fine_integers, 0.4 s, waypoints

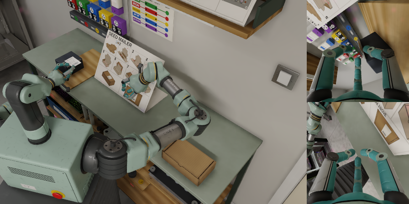R 530 -98 163, 12 63 -77, -15 -76 -64, 16, tips 0 -16 147, 14 8 147, -13 8 146. L 712 301 90, 96 -28 -5, -5 1 -100, 31, tips 0 24 146, 21 -12 146, -20 -11 146. Base. Camera -387 -446 1106, 67 16 -72, 23 -97 0
52983,-9825,16299,-24390,2338,-824,1580,0,-1623,14667,1363,809,14669,-1339,803,14608,71224,30114,9025,-10939,14556,-13839,3141,0,2386,14640,2070,-1208,14612,-2027,-1148,14616,0,0,0

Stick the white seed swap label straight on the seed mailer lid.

52950,-9812,16312,-24388,2332,-830,1578,0,-1625,14612,1349,810,14672,-1364,828,14622,74848,29078,8901,-10963,14554,-13817,2466,0,1986,14640,1770,-1008,14613,-1677,-998,14616,6,15,3
